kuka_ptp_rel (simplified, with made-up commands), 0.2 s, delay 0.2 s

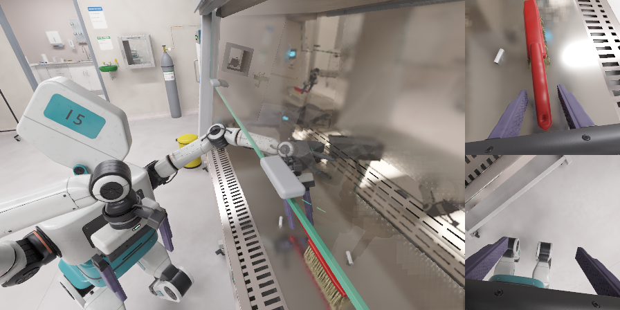R joints 147 18 -114 84 -38 95 -123, 395 -80 148, 0 0 -100, 0 -100 0, 128. L joints -53 137 43 57 -31 65 -50, 651 332 48, 40 -43 -81, -73 -69 0, 56. Torso joints 92. Camera 756 -226 629, -48 72 -49, 84 53 -5

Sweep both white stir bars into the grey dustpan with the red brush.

L: GRIP(3.9)
